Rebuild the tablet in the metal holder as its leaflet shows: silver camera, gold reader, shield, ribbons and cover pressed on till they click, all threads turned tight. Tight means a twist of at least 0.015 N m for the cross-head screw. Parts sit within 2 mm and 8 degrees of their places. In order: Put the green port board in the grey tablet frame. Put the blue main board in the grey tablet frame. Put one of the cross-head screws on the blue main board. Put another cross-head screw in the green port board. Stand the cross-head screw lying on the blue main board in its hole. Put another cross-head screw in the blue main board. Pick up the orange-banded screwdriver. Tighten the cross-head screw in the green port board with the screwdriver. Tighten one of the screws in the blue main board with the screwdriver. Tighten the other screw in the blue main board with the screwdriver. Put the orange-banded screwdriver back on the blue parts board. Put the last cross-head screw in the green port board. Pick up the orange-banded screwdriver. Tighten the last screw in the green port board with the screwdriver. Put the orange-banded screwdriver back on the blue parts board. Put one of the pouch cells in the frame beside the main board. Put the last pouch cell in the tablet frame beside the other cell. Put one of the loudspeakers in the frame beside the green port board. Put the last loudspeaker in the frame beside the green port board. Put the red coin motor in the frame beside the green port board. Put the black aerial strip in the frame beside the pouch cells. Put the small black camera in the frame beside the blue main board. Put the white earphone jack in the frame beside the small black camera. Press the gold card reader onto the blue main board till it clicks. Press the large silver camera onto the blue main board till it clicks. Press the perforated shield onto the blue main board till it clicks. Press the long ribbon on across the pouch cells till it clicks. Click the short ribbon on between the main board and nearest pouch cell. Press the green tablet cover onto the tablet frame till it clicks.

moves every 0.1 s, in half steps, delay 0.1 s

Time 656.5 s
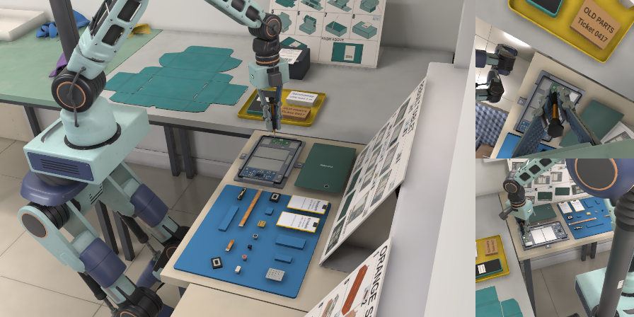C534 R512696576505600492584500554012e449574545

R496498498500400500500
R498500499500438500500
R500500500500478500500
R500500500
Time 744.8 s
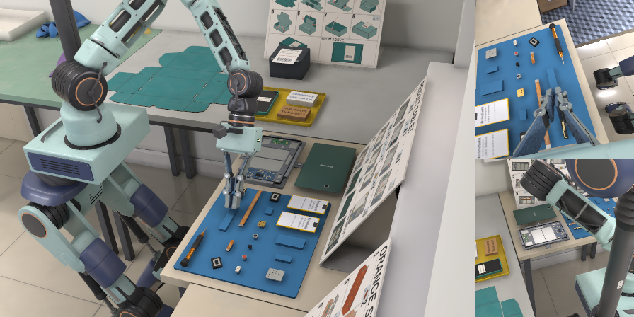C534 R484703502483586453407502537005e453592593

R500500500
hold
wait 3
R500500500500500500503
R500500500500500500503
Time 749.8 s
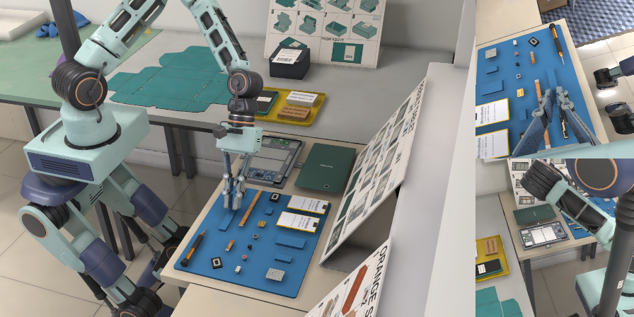C534 R484703502483586453407502537013e453592593

R500500500500500500495
hold
hold
hold
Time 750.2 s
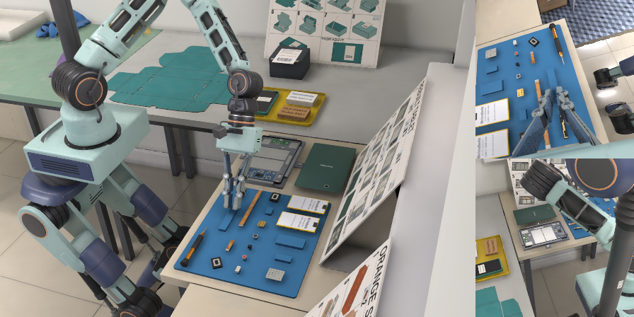C534 R484703502483586453407502537005e453592593

hold
hold
R500500500500500500505
hold
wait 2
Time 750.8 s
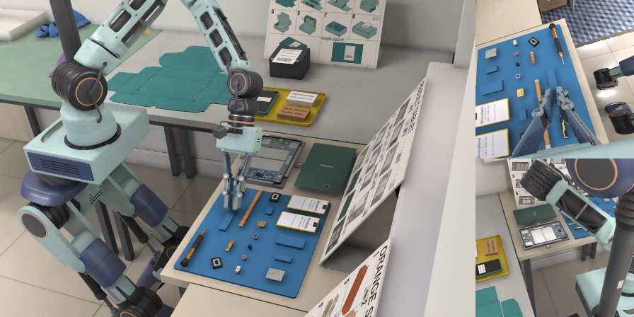C534 R484703502483586453407502537010e453592593

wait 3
R500500500500500500503
R500500500500500500503
R500500500500500500496
hold
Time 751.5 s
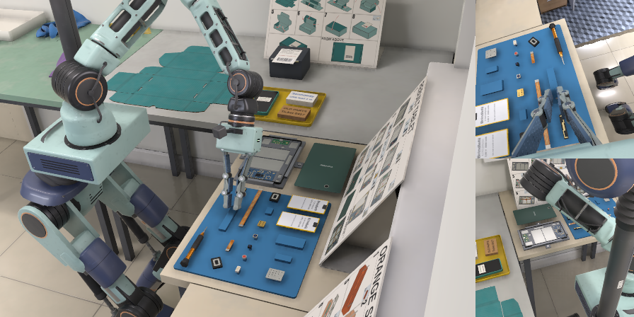C534 R484703502483586453407502537012e453592593

hold
hold
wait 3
R500500500500500500506
hold
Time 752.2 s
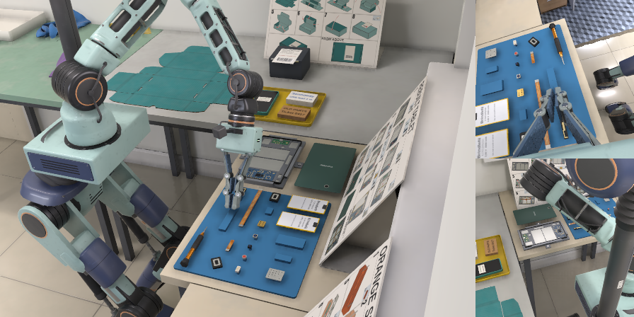C534 R484703502483586453407502537007e453592593

hold
hold
R500500500500500500497
hold
hold
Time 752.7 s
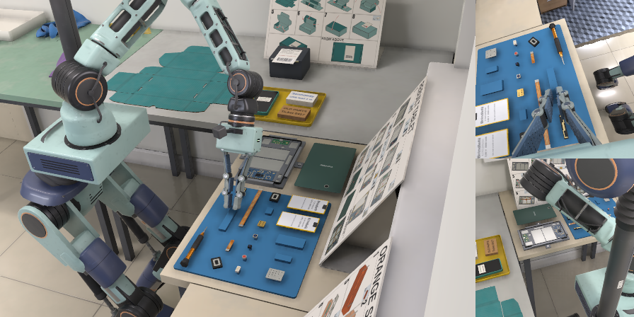C534 R484703502483586453407502537006e453592593

hold
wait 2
R500500500500500500505
hold
hold
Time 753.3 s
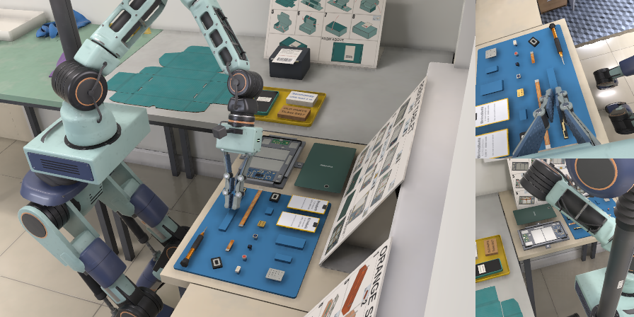C534 R484703502483586453407502537009e453592593

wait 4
R500500500500500500503
R500500500500500500503
hold
R500500500500500500496
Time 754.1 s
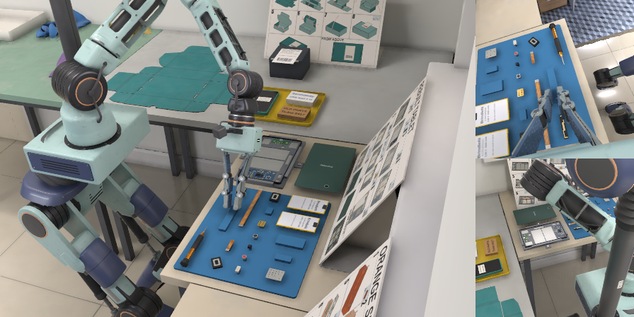C534 R484703502483586453407502537012e453592593

hold
hold
R500500500500500500504
hold
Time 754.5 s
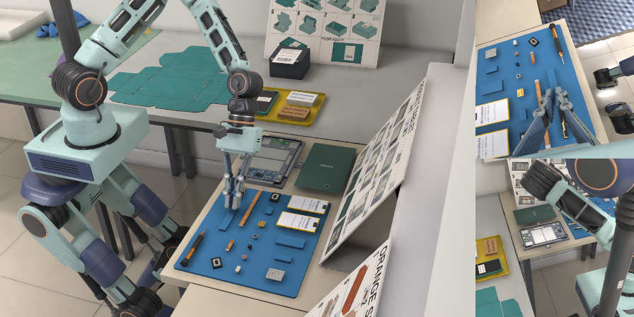C534 R484703502483586453407502537007e453592593

hold
R500500500500500500497
hold
hold
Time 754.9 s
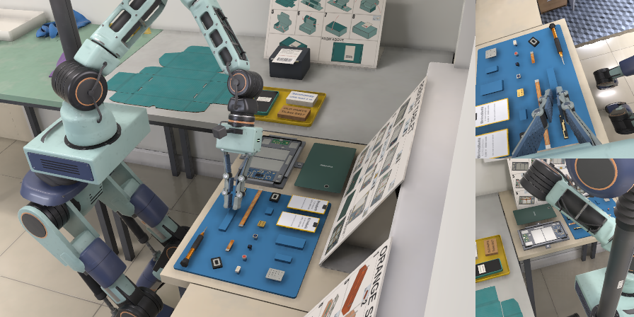C534 R484703502483586453407502537005e453592593

hold
hold
R500500500500500500505
hold
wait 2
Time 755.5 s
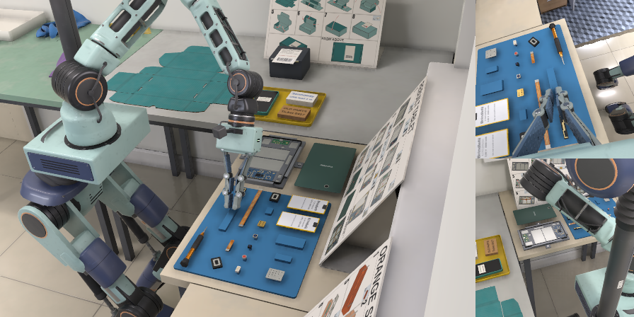C534 R484703502483586453407502537009e453592593

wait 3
R500500500500500500503
R500500500500500500503
R500500500500500500497
hold
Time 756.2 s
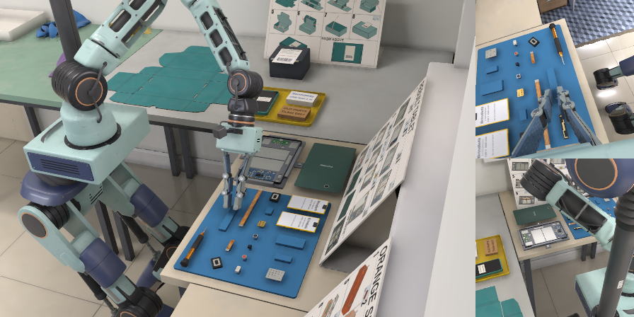C534 R484703502483586453407502537013e453592593

hold
hold
hold
R500500500500500500506
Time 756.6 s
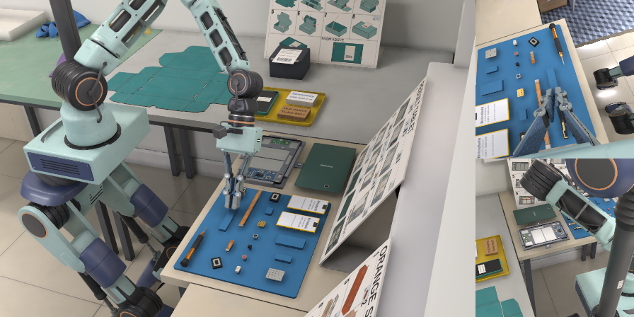C534 R484703502483586453407502537005e453592593

hold
hold
hold
R500500500500500500497
hold
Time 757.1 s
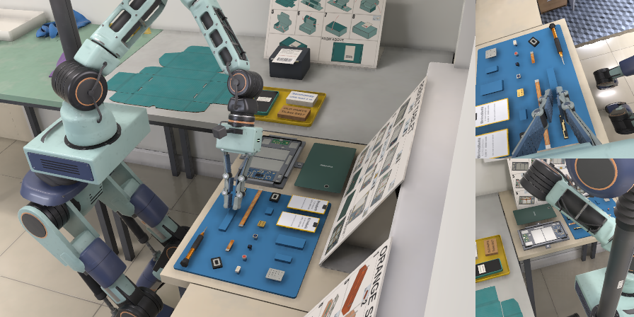C534 R484703502483586453407502537011e453592593

hold
hold
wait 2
R500502500502504501500
R500504500504508502500
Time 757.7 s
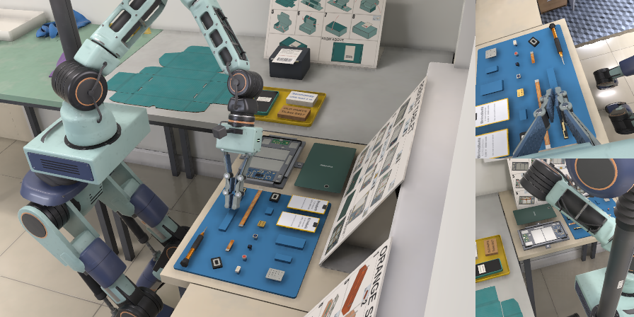C534 R484703502482587453407501538005e454593593

R500504500
hold
hold
R500502500
hold
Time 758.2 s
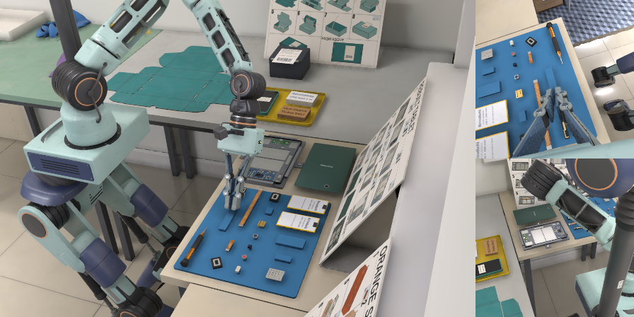C534 R484704502481587455408500540005e455593592

hold
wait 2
R502502501
hold
R500500500
